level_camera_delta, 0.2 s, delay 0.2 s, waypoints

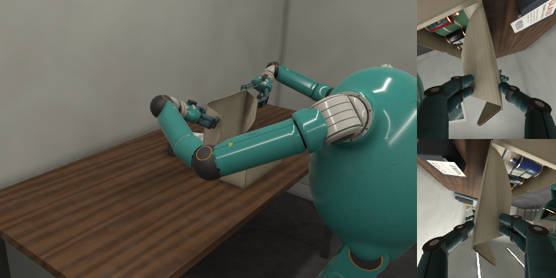R 183 478 1612, -49 35 -80, 87 29 -41, 44, tips 0 -31 146, 12 30 147, -12 30 146. L 19 477 1389, 63 35 69, -62 -30 72, 44, tips 0 31 145, 12 -30 147, -12 -30 146. Base. Camera 704, 1 38 93, 100 -3 0

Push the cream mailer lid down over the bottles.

R528515469508500513499t500500500i500500500m500500500 L537515480510499511501i500500500m500500500 B500500500
